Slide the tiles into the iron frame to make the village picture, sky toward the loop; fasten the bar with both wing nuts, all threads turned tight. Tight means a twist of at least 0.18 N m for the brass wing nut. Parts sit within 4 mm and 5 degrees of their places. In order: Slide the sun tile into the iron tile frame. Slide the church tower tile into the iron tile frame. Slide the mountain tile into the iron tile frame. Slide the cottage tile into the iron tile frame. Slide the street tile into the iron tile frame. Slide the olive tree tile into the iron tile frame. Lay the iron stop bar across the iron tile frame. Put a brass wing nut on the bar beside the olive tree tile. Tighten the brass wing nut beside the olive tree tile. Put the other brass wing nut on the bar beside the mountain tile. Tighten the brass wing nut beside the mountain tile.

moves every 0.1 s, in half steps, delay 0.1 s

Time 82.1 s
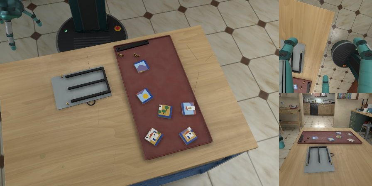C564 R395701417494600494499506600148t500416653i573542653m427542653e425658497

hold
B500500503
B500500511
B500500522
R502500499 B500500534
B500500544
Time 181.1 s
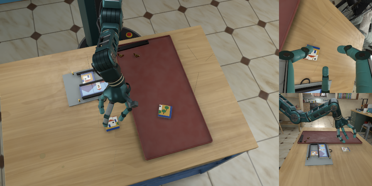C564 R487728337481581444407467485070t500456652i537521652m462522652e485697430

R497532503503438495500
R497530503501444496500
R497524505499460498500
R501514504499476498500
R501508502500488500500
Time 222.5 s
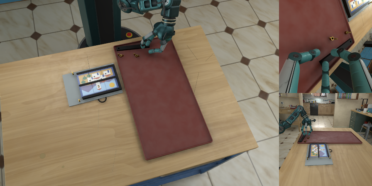C564 R526744432445582484436471571032t500475652i521512652m479512653e503728487

R503502487m500500501
R502504491
R500504494
hold
hold
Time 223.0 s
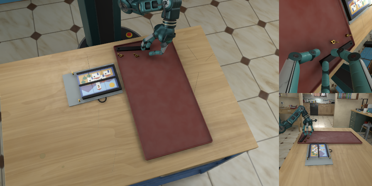C564 R527744430445582484436471571033t500475652i521512652m478512653e504727485

hold
R499498498
R498492501m500500499
R488486503498504501500
R479484506500508500500
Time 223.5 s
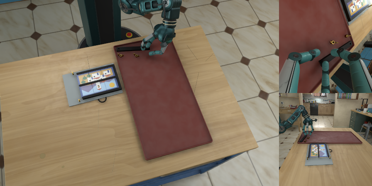C564 R526743430445582484436471571032t500475652i521512652m479512653e504727485

R461490508500512500500
R447498512500516500500
R441504511500518500500
R445504510500518500500
R461502508500514500500
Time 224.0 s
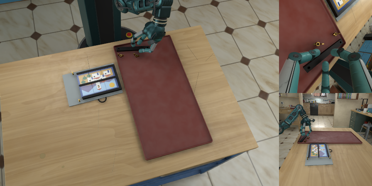C564 R514741432444582491446471579032t500475652i521512652m479512652e499728487

R477500506501508502500
R488500503501504502500
hold
hold
hold
R499504498498500501500
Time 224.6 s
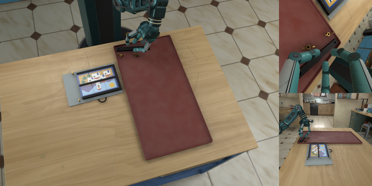C564 R509742434443582495451471582032t500475652i521512652m479512652e497729489

R499510498
R500512500500502500500
R502510499
hold
hold
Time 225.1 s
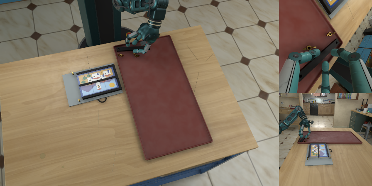C564 R509744433443582495451471583032t500475652i521512652m479512652e496729490

hold
R500502500t500505500i496498500m504498500
R500504500
R500504500t500505500i496498500
Rt500505500i496498500m504498500
Rt500505500i496498500m504498500
Rt500505500i496498500m504498500
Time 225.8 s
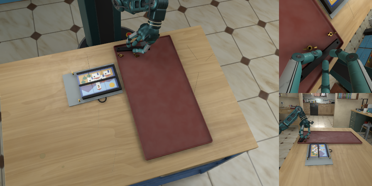C564 R509744433443582495451471582022t500481652i517510652m483510652e495729490

Rt500505500i496497500m504498500
Rt500505500i496497500m504498500
Rt500505500i496497500m499500500
Rt500500499i495497500
Rt500500499i495497500
